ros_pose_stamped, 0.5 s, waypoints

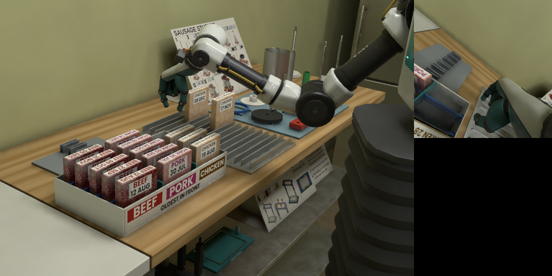R 589 -336 154, -1 1 -100, 87 -49 -1, 19, tips 15 23 124, 15 70 125, 7 43 74, -10 40 66, -21 39 59. Base. Camera 384 1028 638, 7 -92 -39, -99 -10 6
pose: {position: {x: 0.5887, y: -0.3363, z: 0.1537}, orientation: {x: -0.864, y: -0.503, z: 0.001, w: 0.005}}
gripper: {position: 0.0186}
thumb: {thumb_x: 0.0154, thumb_y: 0.0232, thumb_z: 0.1239}
index: {index_x: 0.0153, index_y: 0.0705, index_z: 0.1252}
middle: {middle_x: 0.0066, middle_y: 0.0431, middle_z: 0.0737}
ring: {ring_x: -0.0098, ring_y: 0.0403, ring_z: 0.0660}
little: {little_x: -0.0212, little_y: 0.0391, little_z: 0.0594}
base: {forward: 0.0000, left: 0.0000, turn_left: 0.000}

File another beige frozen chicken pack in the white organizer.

pose: {position: {x: 0.4878, y: -0.5035, z: 0.1481}, orientation: {x: -0.862, y: -0.508, z: -0.002, w: 0.004}}
gripper: {position: 0.0184}
thumb: {thumb_x: 0.0154, thumb_y: 0.0225, thumb_z: 0.1239}
index: {index_x: 0.0152, index_y: 0.0702, index_z: 0.1252}
middle: {middle_x: 0.0066, middle_y: 0.0432, middle_z: 0.0739}
ring: {ring_x: -0.0099, ring_y: 0.0402, ring_z: 0.0658}
little: {little_x: -0.0208, little_y: 0.0393, little_z: 0.0588}
base: {forward: 0.0001, left: 0.0000, turn_left: 0.000}
